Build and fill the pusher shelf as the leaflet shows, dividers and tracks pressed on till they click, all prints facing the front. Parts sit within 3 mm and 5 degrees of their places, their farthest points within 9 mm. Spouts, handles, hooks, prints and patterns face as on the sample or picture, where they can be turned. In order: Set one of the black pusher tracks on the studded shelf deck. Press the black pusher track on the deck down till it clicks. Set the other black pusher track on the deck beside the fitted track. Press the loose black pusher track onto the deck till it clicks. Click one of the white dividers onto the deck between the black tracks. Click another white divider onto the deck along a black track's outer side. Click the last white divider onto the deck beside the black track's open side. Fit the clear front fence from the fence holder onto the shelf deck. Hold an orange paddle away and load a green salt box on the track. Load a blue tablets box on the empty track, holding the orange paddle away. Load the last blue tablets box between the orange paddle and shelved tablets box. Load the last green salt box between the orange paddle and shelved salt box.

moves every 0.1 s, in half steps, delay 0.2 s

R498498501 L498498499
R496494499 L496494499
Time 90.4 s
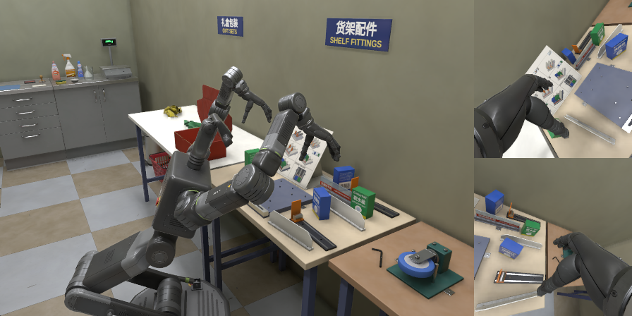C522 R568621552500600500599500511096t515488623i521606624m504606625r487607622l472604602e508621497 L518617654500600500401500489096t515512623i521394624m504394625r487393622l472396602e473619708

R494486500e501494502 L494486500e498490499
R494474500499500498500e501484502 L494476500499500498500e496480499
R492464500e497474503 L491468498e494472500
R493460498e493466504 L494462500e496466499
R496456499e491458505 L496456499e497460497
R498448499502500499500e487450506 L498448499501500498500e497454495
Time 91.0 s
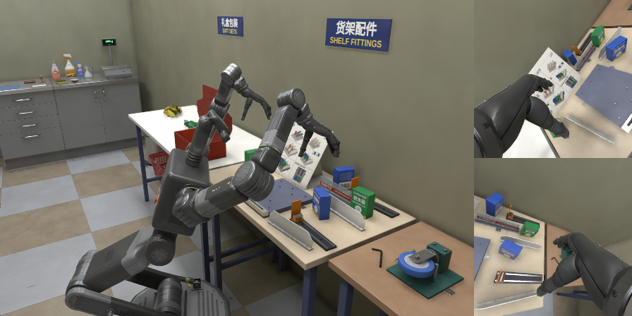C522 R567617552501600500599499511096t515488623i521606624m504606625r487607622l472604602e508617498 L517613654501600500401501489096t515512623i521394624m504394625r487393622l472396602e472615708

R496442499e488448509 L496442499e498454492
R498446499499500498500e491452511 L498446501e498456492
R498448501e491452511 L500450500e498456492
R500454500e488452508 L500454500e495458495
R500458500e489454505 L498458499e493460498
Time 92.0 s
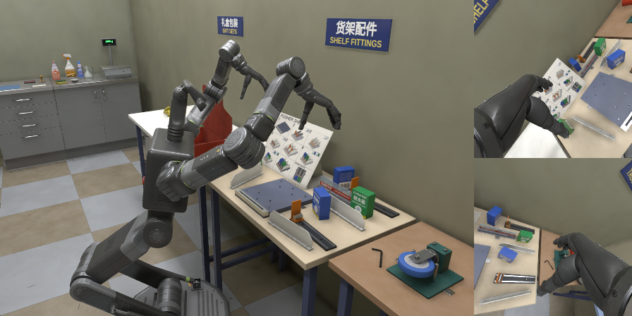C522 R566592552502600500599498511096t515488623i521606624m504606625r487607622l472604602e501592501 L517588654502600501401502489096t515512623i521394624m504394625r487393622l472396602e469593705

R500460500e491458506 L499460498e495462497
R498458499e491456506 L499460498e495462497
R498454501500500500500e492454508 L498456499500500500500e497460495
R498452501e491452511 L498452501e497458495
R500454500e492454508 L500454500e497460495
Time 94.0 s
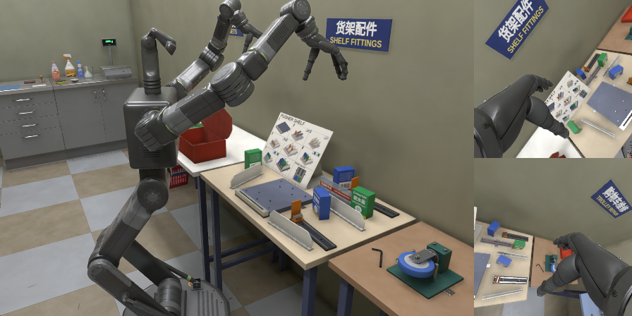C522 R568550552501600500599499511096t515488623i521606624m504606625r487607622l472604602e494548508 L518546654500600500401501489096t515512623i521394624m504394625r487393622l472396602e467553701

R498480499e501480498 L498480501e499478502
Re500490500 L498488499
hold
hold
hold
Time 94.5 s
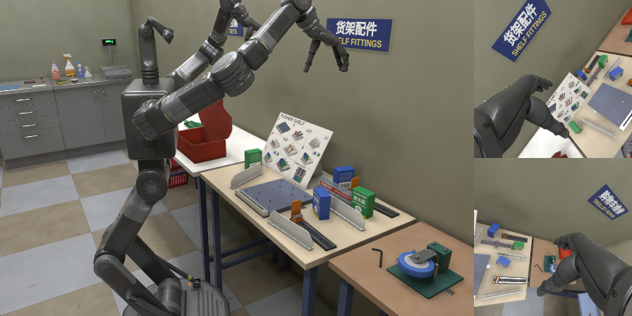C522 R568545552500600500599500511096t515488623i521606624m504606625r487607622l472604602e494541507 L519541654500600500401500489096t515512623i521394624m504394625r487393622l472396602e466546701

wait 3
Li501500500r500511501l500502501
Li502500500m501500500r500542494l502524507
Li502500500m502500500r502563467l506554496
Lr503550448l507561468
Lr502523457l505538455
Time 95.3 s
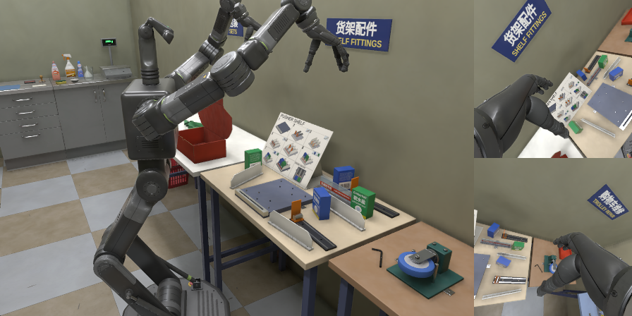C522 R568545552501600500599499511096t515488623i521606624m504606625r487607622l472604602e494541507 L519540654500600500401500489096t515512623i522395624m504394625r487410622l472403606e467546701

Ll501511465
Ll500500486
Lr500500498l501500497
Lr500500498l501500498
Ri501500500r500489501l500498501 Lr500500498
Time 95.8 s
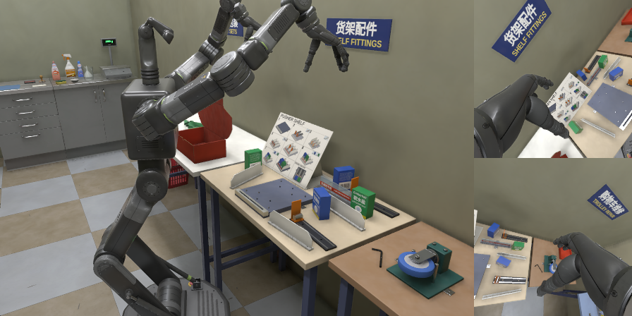C522 R568545552501600500599499511096t515488623i521606624m504606625r487607622l472604602e494541507 L519540654500600500401501489096t515512623i523394624m506394625r490461570l478462563e467546701

Ri502500500m501500500r500458494l502476507 Lr500500498
Ri502500500m502500500r502437467l506446496 Ll500500499
Rm502500500r503450448l507439468
Rl505462455 Lr500499499l500499499
Rl501489465
Rl500500486 Lr500499499
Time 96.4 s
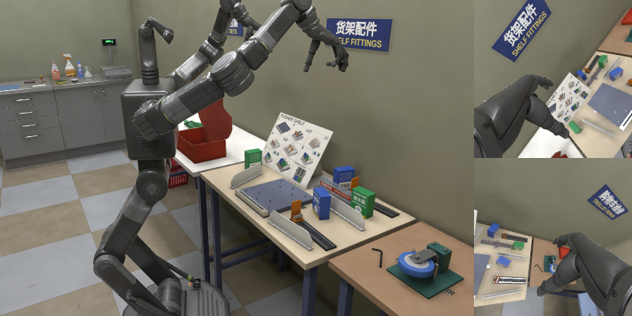C522 R568545552501600500599499511096t515488623i523605624m506606625r489543590l477549597e494541507 L519540654500600500401500489096t515512623i523394624m506394625r490461567l479462561e467546701

Rr500501495l501500495
Rl501501496
R499500502504500501500l500501497
R501502510509502502500r500500499l500501499
R501506518515502500500
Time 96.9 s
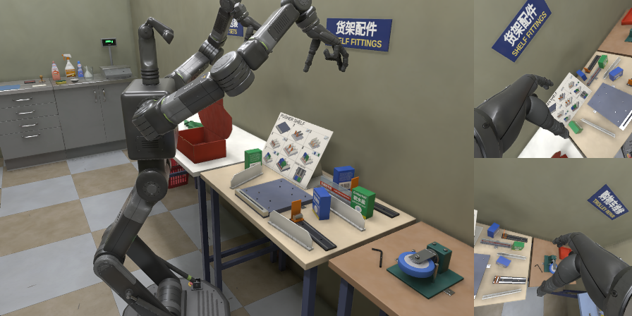C522 R568545552501600500599499511096t515488623i523606624m506606625r490540567l479538561e494541507 L519540654500600500401500489096t515512623i523394624m506394625r490460566l479461560e467546701

R503508528519502501500
R503510534525504501500e505510495
R504510545532504504500e505510495
R501512551538506504500e506514490
R501512558544506509500e509520494
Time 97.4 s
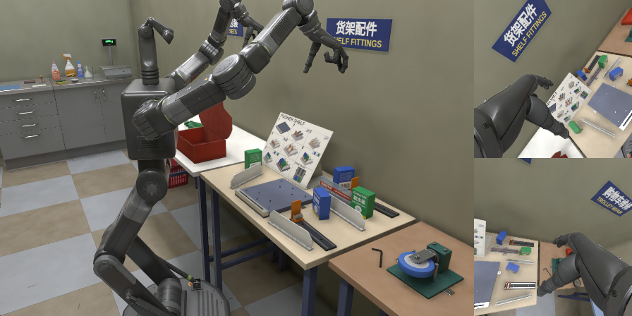C522 R569547559499599514600499509096t515488623i523606624m506606625r490540566l479539560e495543507 L519540654500600500401500489096t515512623i523394624m506394625r490460566l479461560e467546701

R498508563551508511500e508524490
R495504566556510516500e507526488
R492502569562512523500e509528489
R490496569566514528500e509532489
R489490565571516535500e508534485
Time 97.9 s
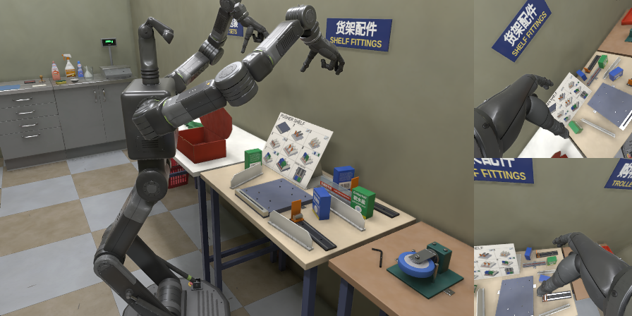C522 R569549575493585552600506504096t515488623i523606624m506606625r490540566l479539560e497548504 L519540654500600500401500489096t515512623i523394624m506394625r490460566l479461560e466546701

R487482559576516542500e506534484
R487478553578516551500e509538487
R489472544582518559500e508540485
R494468533584518566500e503540481
R501470520585516576500e504542484
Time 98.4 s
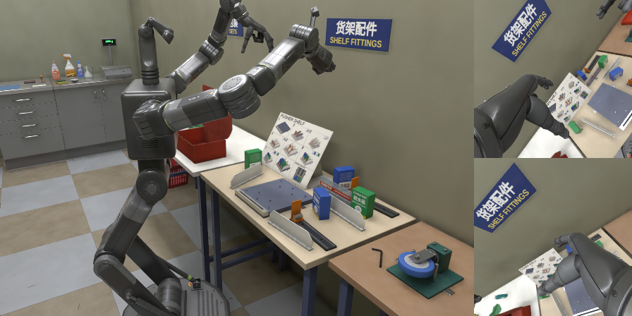C522 R567545592483540590594533503096t515488623i523606624m506606625r490540566l479539560e499557501 L519540654500600500401500489096t515512623i523394624m506394625r490460566l479461560e466546701

R510472506587516584500e502540483
R517476493586514589500
R522482482588512594500
R528490472589510598500
R532502464590508602500
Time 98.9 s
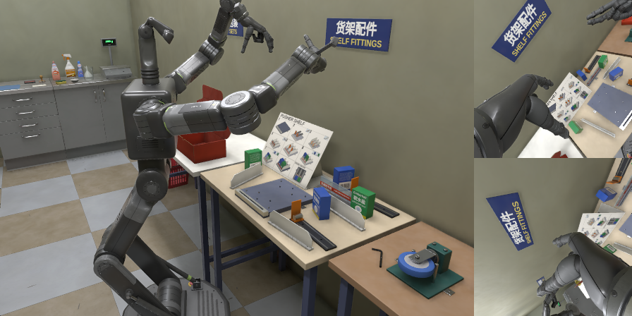C522 R569534598504454588553576538096t515488623i523606624m506606625r490540566l479539560e500567496 L519540654500600500401500489096t515512623i523394624m506394625r490460566l479461560e466546701

R537518459590506604500
R537536455590504604500
R537556453591504606500
R533574452591504606500
R527590453591506606500e492538488
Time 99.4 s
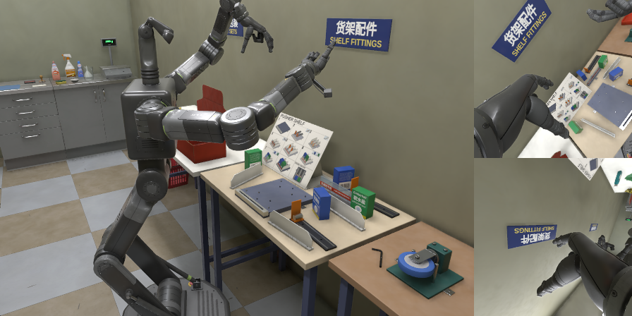C522 R581536587567435536495544590096t515488623i523606624m506606625r490540566l479539560e499577492 L519540654500600500401501489096t515512623i523394624m506394625r490460566l479461560e466546701

R519604455590510602500e490534486
R508612461587514599500e491530488
R497620466584518597500e491530490
R490624463581526592500e492528492
R488620462571536585500e495524497
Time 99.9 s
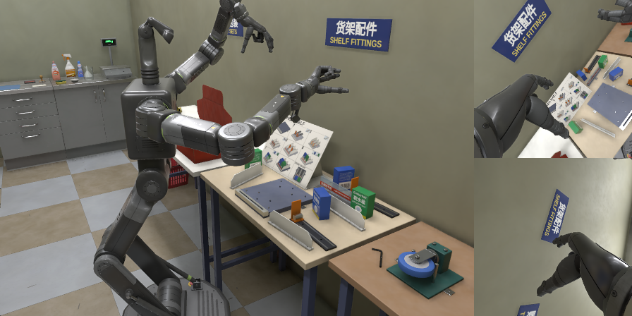C522 R589564574600506502501459591096t515488623i523606624m506606625r490540566l479539560e496586488 L519540654500600500401501489096t515512623i523394624m506394625r490460566l479461560e466546701

R486610462557542574500e498518501
R478602465549546566500e501512504
R470598465541548561500e501514504
R461594465536548557500e501512504
R456586466531548552500e501512504
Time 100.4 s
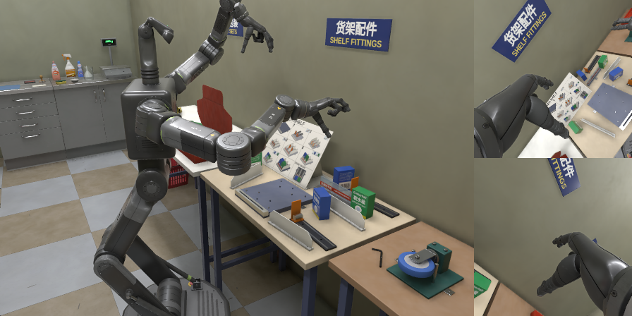C522 R585597564571571498564438545096t515488623i523606624m506606625r490540566l479539560e495592487 L519540654500600500401501489096t515512623i523394624m506394625r490460566l479461560e466546701

R452578467525546545500e501510504
R448570470521544540500e501510504
R447562471516542537500e501510504
R449552472511540534500e501510504
R450546476508536529500e501508504
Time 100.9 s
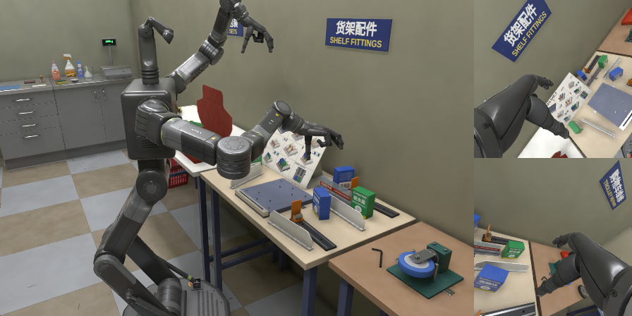C522 R572620556533594499594467498096t515488623i523606624m506606625r490540566l479539560e494595488 L519540654500600500401500489096t515512623i523394624m506394625r490460566l479461560e466546701

R455538479504532524500
R457530480504528522500
R462522483503524518500
R469518486502520514500
R476514488499516511500
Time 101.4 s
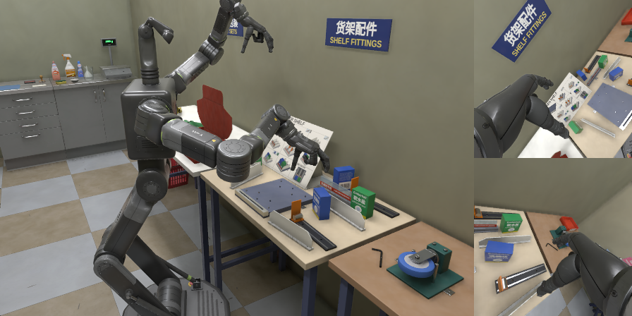C522 R559632550509600500594492466096t515488623i523606624m506606625r490540566l479539560e494598488 L519540654500600500401501489096t515512623i523394624m506394625r490460566l479461560e467546701

R481508493498510509500
R489504497499506504500
hold
R498498499
hold
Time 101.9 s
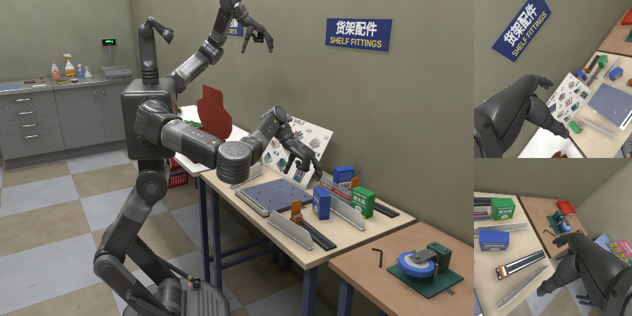C522 R553636547500600500589500455096t515488623i523606624m506606625r490540566l479539560e494599489 L519540654500600500401500489096t515512623i523394624m506394625r490460566l479461560e467546701

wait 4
R496496499
hold
hold
R498496501
hold
hold
B502499503
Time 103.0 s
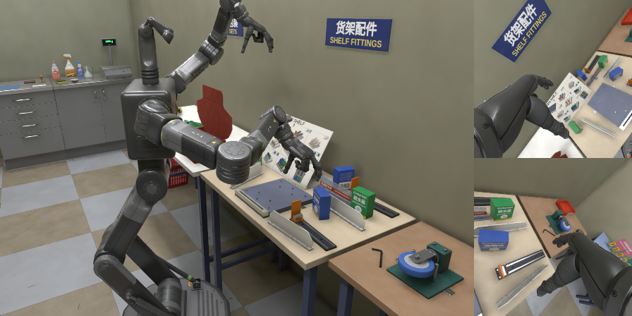C522 R553635547500600500589500455096t515488623i523606624m506606625r490540566l479539560e494599489 L519540654500600500401500489096t515512623i523394624m506394625r490460566l479461560e467546701

B510497514
B523494530
B535492546
B545490558
L515504500 B552488567
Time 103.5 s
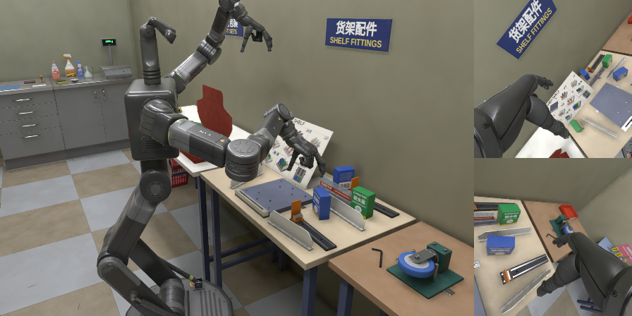C522 R560634554501600500592499460096t515488623i523606624m506606625r490540566l479539560e503599491 L518539659501600500401501484096t515512623i523394624m506394625r490460566l479461560e466546702

B554488571
B553488570
B550489566
B543491556
L490496501500500500500 B532493543
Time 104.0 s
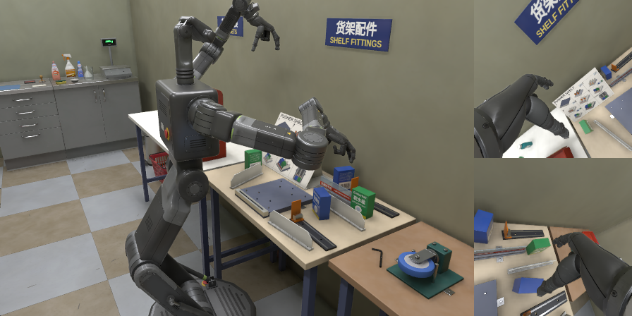C522 R595636587500600500599500483096t515488623i523606624m506606625r490540566l479539560e550599512 L530540679500600500408500460096t515512623i523394624m506394625r490460566l479461560e465546708

B520495527
hold
hold
hold
hold
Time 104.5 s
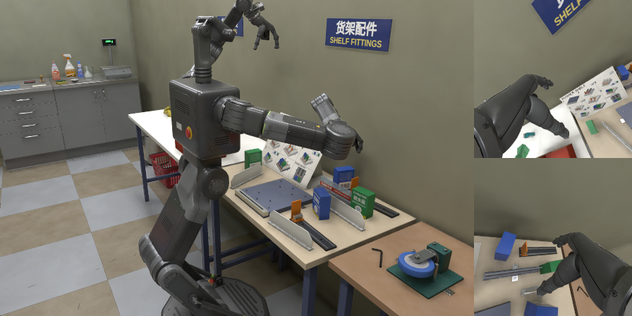C522 R606635606500600500600500495096t515488623i523606624m506606625r490540566l479539560e575599529 L531540690500600500413500450096t515512623i523394624m506394625r490460566l479461560e464546712

hold
hold
hold
hold
hold
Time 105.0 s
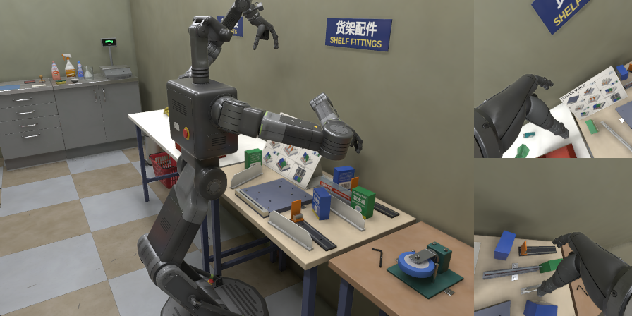C522 R605635606500600500600500494096t515488623i523606624m506606625r490540566l479539560e575599528 L531540690500600500413500450096t515512623i523394624m506394625r490460566l479461560e464546712

hold
R498498499i500498501 L498500499
R505506503502506499500t500506501i500491501m500494500 L500512500500504500500e489504505
R512516505504514499500t500511501i500486501m500488500 L498526501500510500500e472506512
R517526508506524500500t500511501i501488500m500488500 L494546502500516500500e456516520
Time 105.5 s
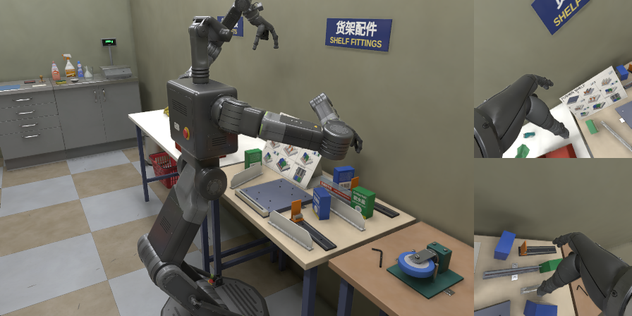C522 R605635605500600500600500494096t515488623i523604625m506606625r490540566l479539560e575599528 L530540690500600500413500451096t515512623i523394624m506394625r490460566l479461560e464546712

R522532511510532497500t500512500i501490500m500488500 L492564500500522500500e453532527
R531544514514544496500t500512500i500489500m500488500 L490590501500530500500e455556533
R536556519515552494500t500513500i500488500m500488500 L492606500500536500500e454574535
R541562522515556494500t500513500i500489500m500488500 L492618500498540499500e451582532
R541562522514558492500t500505500i500499500m500498500 L492620500498540499500e451582526
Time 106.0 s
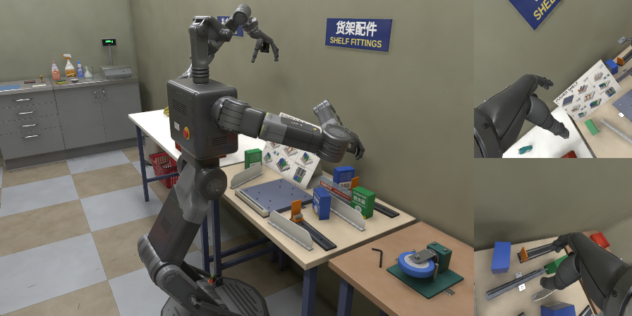C522 R612644609503600508594500466063t515507624i524584626m506586625r490540566l479539560e575604534 L529557690500600501405500468096t515512623i523394624m506394625r490460566l479461560e455553717

R541560520513558488500t501518498i499492499m500492498r500500498l500500498 L491622498500538500500e449578520
R536558519511554489500t500501500i500498500m500496500r500499500l500500499 L491620498500534500500
R531546514509544489500t500503500i500496500m500497500 L493616498500528500500
R523536510508534490500t499495501i500502500m500500501r500500501l500500501 L495608497500520500500t500497501i500506501m500503500
R516524506504524493500t500498500i500501500 L497592497500514500500t500492501i500511501m500508500
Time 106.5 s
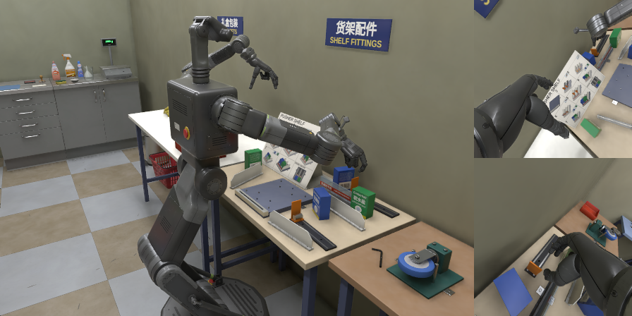C522 R622659614515598514570500428036t516523624i523574625m506575624r490540565l479539559e572613550 L528586690500600501400500498096t515512623i523394624m506394625r490460566l479461560e442573723

R512518505503518495500 L497574497t500488501i501514501m500512500
L499550498t500488500i501512500m500512500
L499528498t500489500i500511500m500512500
R499498496502500499500 L499512496t500488500i500511500m500512500
Lt500486500i500512500m500512500
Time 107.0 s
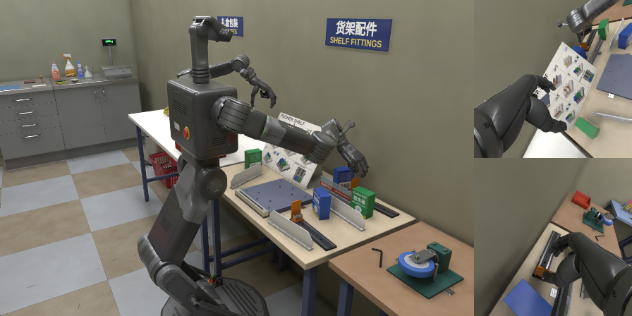C522 R626666617523596514553499415042t515518624i524575625m506576625r490540566l479539559e569616560 L528609691500600500400500510074t515499624i524411626m506407625r490460566l479461560e435582723

R499498498 Lt500488500i500512500m500512500
Lt500489500i500512500m500512500
Lt500491500i500506500m500512500
L499496498500502500500t500491500i500506500m501507500
Lt500496500i500504500m501505500
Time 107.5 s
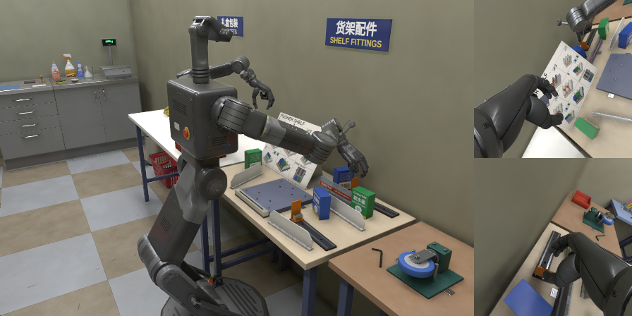C522 R626666617523596515553500415042t515518624i524575625m506576625r490540566l479539559e569616559 L527610690500600500400500509037t515481624i524430626m506427625r490460566l479461560e434582723

Lt500497500m500503500
L499498496t500498499i500503499
R497506495 Lt500499500i500501500
R494518493 Lt500498500i500501500m500502500
R494538493 Lt501490498i499504499m500505498r500500498l500500498
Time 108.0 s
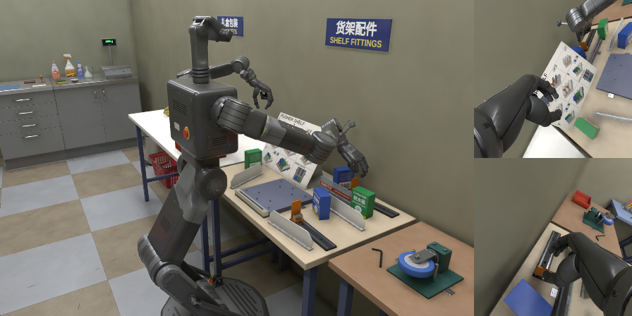C522 R626666617523596515553500415042t515518624i524575625m506576625r490540566l479539559e569616559 L527610690500600500401500510024t515473624i524435625m506434625r490460566l479461560e434582723

R497554497 Lt500499500i500499500m500501500r500500499l500500499
R499566496 Lm500498500
R499570498e486520516 Lt499504501m500497501r500500501l500500501
R499558496
R498542499t500502500i500498500m500498500
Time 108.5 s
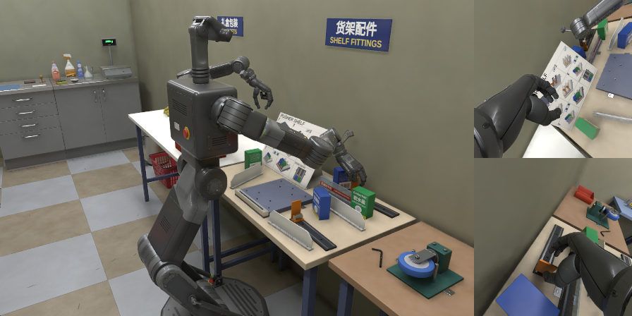C522 R626678616523596515553500415042t515518624i524575625m506576625r490540566l479539559e567621560 L527610690500600500401500510021t515471624i524435625m506435625r490460565l478461559e434582723

R499528496t500505500i500495500m500495500
R499520496i500495500m500495500
R499510498t500504500i500495500m500495500
Rt500504500i500495500m500495500
R499498498i500495500m500495500
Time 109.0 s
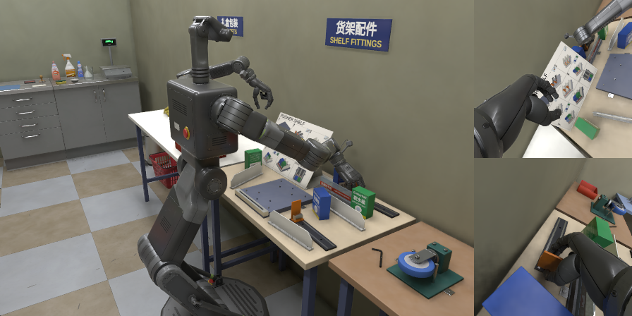C522 R626688616523596515553500415033t515523624i524570625m506571625r490540566l479539559e564624563 L527610690500600500401500510022t515472624i524435625m506435625r490460566l478461560e434582723

Rt500504500i500495500m500495500
Rt500504500i500495500m500495500
Rt500504500i500494500m500495500
Rt500504499i500498499m500498499
R499500498t501516495i499493497m500493496r500500498l500500498
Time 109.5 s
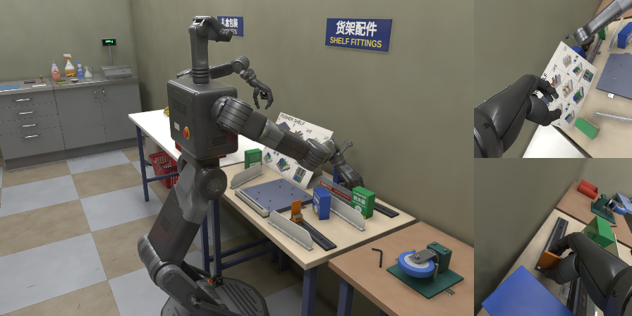C522 R626688616523596515553500415023t515526625i524564626m506564626r490540566l479539559e564624563 L527610690500600500401500510022t515472624i524435625m506435625r490460566l478461560e434582723

Rt502527490i498488495m500488494r500500497
Rt503530489i498486495m499486494l501500497
Rt503530489i498485495m499485494r500500497
Rr500500497l501501498
Ri497485495r500500497l501501498
Rt503530488r500500497l500500498
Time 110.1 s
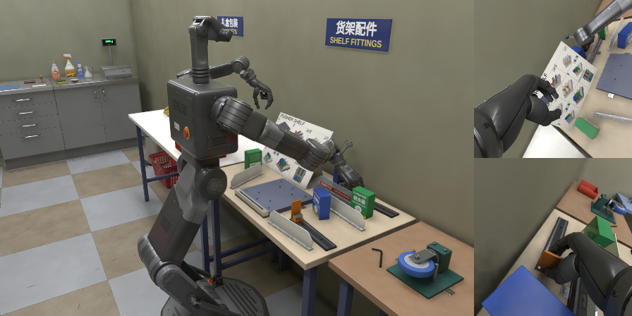C522 R626688616524596515553500415020t515528624i524562625m506563625r490540563l479539557e564624563 L527610690500600500401500510022t515472624i524435625m506435625r490460566l478461560e434582723

R499500496r500500497l500500498
hold
Rr500501498l500501498
hold
hold
R501490496r499501499l500501499
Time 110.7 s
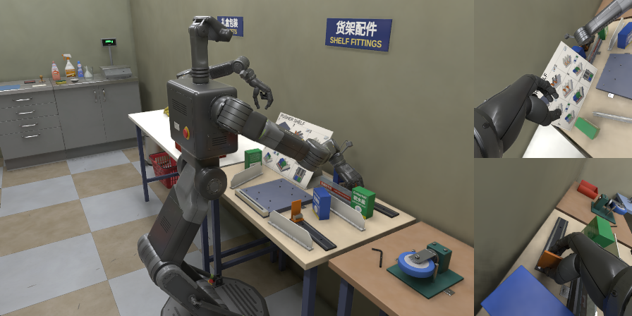C522 R626688616524596515553500415019t515528624i523562625m506563625r491541558l479541552e564624563 L527610690500600500401500510022t515472624i524435625m506435625r490460566l478461560e434582723

R501478496
R499458498
R498442501m499485493r500501499
R499418498
R497400497e526460481
R483388492500492500500
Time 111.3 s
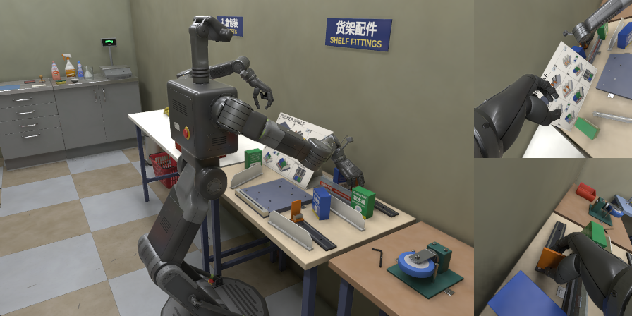C522 R626681616524596515553500415019t515529624i523562625m506564626r490542557l478542551e566622561 L528610690500600500401500510022t515472624i524435625m506435625r490460566l478461560e434582723

R464392483500482500500t502522491i499491497m500486494r500501499
R436414472500466500500t501515494i498486495
R415442463500454500500i498485494m500490496
R402468458499446502500t501517493i498484493m500489495e498492393
R397482457499440502500e492488392
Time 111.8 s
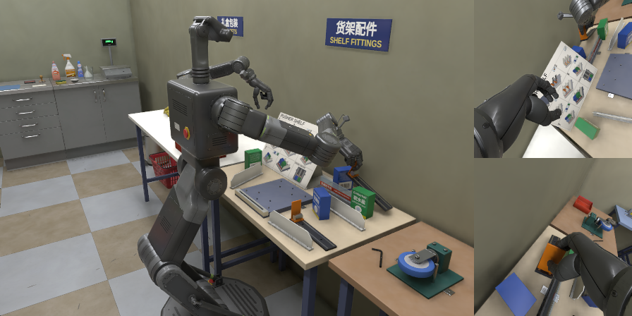C522 R619656613522596518563500423000t517543620i523556624m505555623r490543556l478542551e572614548 L528610690500600500401500510022t515472624i524435625m506435625r490460566l478461560e434582723

R405492463499438502500e487486400
R414494472500436500500e483484405
R426492479500436500500e483476413
R436490484501436502500
R447490489501436502500
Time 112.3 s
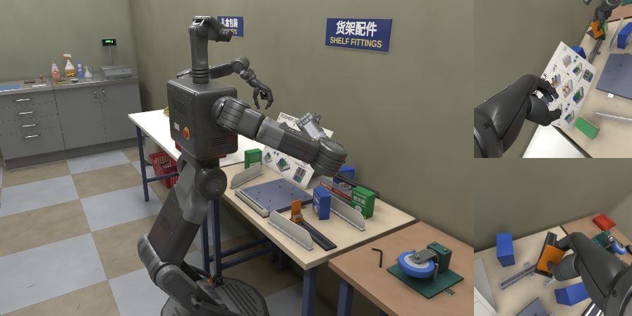C522 R595651604511596526593499464000t517541621i525554624m507555624r490543556l478542551e569611523 L527610690500600500401500510022t515472624i524435625m506435625r490460566l478461560e434582723

R455490494500438500500t502519492i496486494m498488494
R462490498500440500500
R469490500500444500500
R480490501502454499500
R486492502502464501500
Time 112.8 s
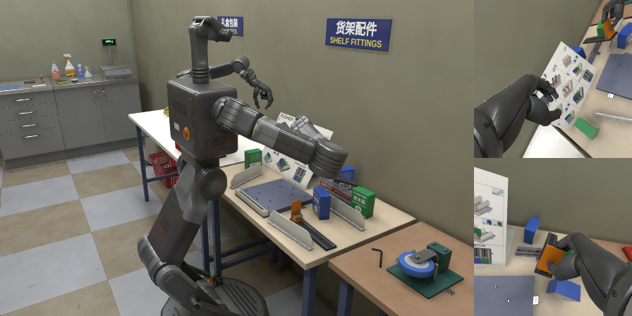C522 R581649602495596527598500518000t517541621i524555624m505554624r490543556l478542551e564605505 L527610690500600500401500510022t515472624i524435625m506435625r490460566l478461560e434582723

R490494503501472502500
R495494503500480500500i496485493
hold
R498498501502496499500
R498498499
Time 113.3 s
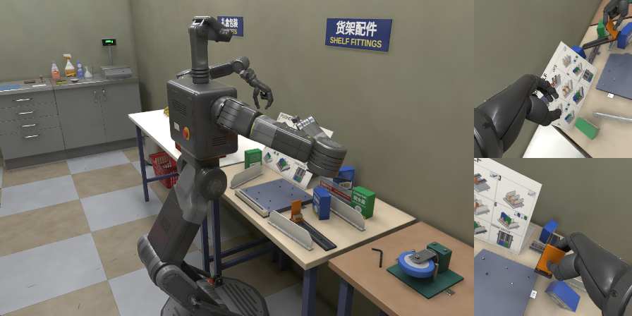C522 R577647603487596524588500547000t517541622i523555625m505553624r490543556l478542551e562601500 L527610690500600500401500510022t515472624i524435625m506435625r490460566l478461560e434582723

hold
hold
hold
hold
R498500501t501518492i499483492
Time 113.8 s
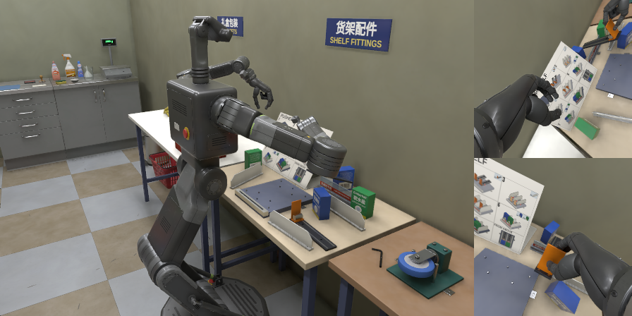C522 R577647603486596525587500549000t517541622i521555625m504552623r490543556l478542551e562601499 L527610690500600500401500510022t515472624i524435625m506435625r490460566l478461560e434582723

hold
hold
R500498500
hold
Rt498520491m501492494
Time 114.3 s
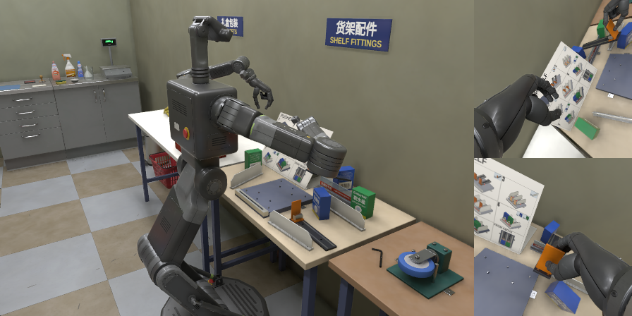C522 R577648603486596524587500549000t519540622i527554624m505552623r490543556l478542551e562601499 L527610690500600500401500510022t515472624i524435625m506435625r490460566l478461560e434582723

B497499500
B486495500
Ri492483492m499492496 B471489500
R492494492 B457483500
B449480500
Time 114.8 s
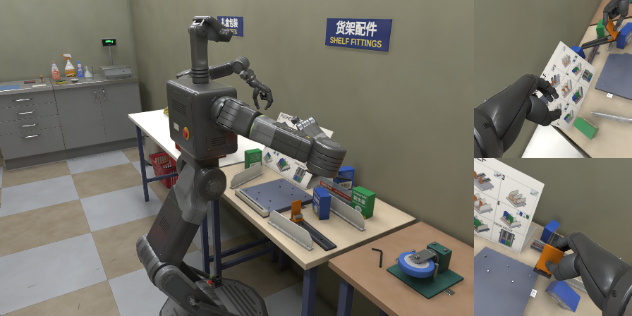C522 R576648602486596524587501549000t519540622i528554624m507552623r490543556l478542551e560601498 L526611689499600500401499510022t515472624i524435625m506435625r490460566l478461560e433582722

B446479500
B449480500
Rm498490493 B458483500
R509502510498500501500 B470488500
B485494500
